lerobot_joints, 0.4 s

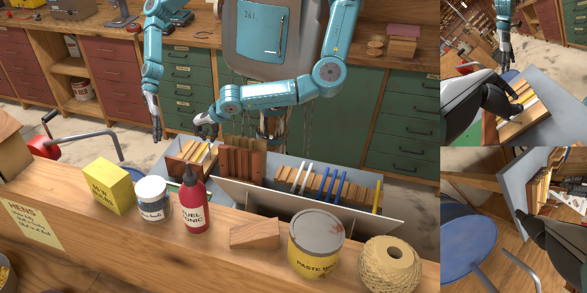R joints 29 57 -68 92 15 -17 -33, 473 -320 73, 73 -33 -60, 17 94 -31, 28, tips 55 104 74, 27 143 97, 4 150 106. L joints 49 17 -74 78 69 -50 -25, 416 -24 106, -8 -2 -100, -25 97 0, 5, tips 15 -33 124, 16 -62 126, 7 -43 74. Torso joints 504. Base. Camera 1099 591 835, -59 -49 -64, -59 80 -6
{"right_j1.pos": 29.3, "right_j2.pos": 56.9, "right_j3.pos": -68.1, "right_j4.pos": 92.4, "right_j5.pos": 15.2, "right_j6.pos": -17.1, "right_j7.pos": -32.9, "right_grip.pos": 29, "right_thumb_x.pos": 55.2, "right_thumb_y.pos": 103.8, "right_thumb_z.pos": 74.1, "right_index_x.pos": 26.7, "right_index_y.pos": 143.0, "right_index_z.pos": 97.1, "right_middle_x.pos": 4.3, "right_middle_y.pos": 150.0, "right_middle_z.pos": 106.4, "left_j1.pos": 48.8, "left_j2.pos": 17.2, "left_j3.pos": -73.7, "left_j4.pos": 77.9, "left_j5.pos": 69.3, "left_j6.pos": -50.0, "left_j7.pos": -25.1, "left_grip.pos": 5, "left_thumb_x.pos": 15.4, "left_thumb_y.pos": -32.7, "left_thumb_z.pos": 124.3, "left_index_x.pos": 15.8, "left_index_y.pos": -61.7, "left_index_z.pos": 125.7, "left_middle_x.pos": 6.7, "left_middle_y.pos": -43.2, "left_middle_z.pos": 73.6, "t1.pos": 504.3, "forward.pos": 0.0, "left.pos": 0.0, "turn_left.pos": 0.0}

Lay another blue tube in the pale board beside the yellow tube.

{"right_j1.pos": 29.3, "right_j2.pos": 56.9, "right_j3.pos": -68.1, "right_j4.pos": 92.4, "right_j5.pos": 15.2, "right_j6.pos": -17.2, "right_j7.pos": -32.9, "right_grip.pos": 29, "right_thumb_x.pos": 55.3, "right_thumb_y.pos": 103.8, "right_thumb_z.pos": 74.0, "right_index_x.pos": 26.8, "right_index_y.pos": 143.0, "right_index_z.pos": 97.1, "right_middle_x.pos": 4.3, "right_middle_y.pos": 153.2, "right_middle_z.pos": 102.2, "left_j1.pos": 41.1, "left_j2.pos": 34.6, "left_j3.pos": -74.4, "left_j4.pos": 100.6, "left_j5.pos": 62.7, "left_j6.pos": -48.1, "left_j7.pos": -19.0, "left_grip.pos": 5, "left_thumb_x.pos": 15.3, "left_thumb_y.pos": -32.7, "left_thumb_z.pos": 124.3, "left_index_x.pos": 16.0, "left_index_y.pos": -61.7, "left_index_z.pos": 125.7, "left_middle_x.pos": 6.6, "left_middle_y.pos": -43.2, "left_middle_z.pos": 73.1, "t1.pos": 504.2, "forward.pos": -0.1, "left.pos": 0.0, "turn_left.pos": 0.0}
